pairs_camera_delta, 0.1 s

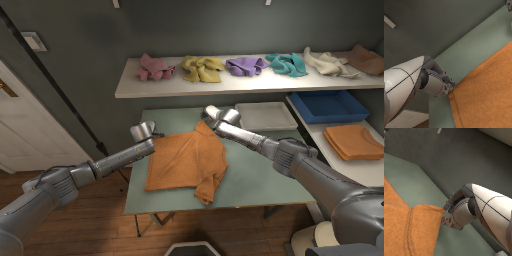R 79 -50 996, -19 39 90, -52 -82 24, 17, tips 16 36 133, 24 69 135, 6 70 135, -11 71 132. L -213 45 939, -1 58 82, 8 81 -58, 0, tips 18 -46 134, 26 -53 135, 6 -52 136, -11 -52 131. Base. Camera 1574, 0 -65 -76

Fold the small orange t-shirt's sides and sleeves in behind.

R: position x=+0 y=-6 z=-11 rotation rx=-0.5 ry=+0.3 rz=+0.4 grip=+7 thumb thumb_x=-1 thumb_y=-5 thumb_z=+1 index index_x=+1 index_y=+2 index_z=+1 middle middle_x=+0 middle_y=+1 middle_z=+0 ring ring_x=+0 ring_y=+1 ring_z=+0 | L: position x=+0 y=+0 z=+0 thumb thumb_x=+5 thumb_y=-38 thumb_z=-23 index index_x=-8 index_y=+24 index_z=-13 middle middle_x=-1 middle_y=+13 middle_z=-8 ring ring_x=+0 ring_y=-1 ring_z=+0
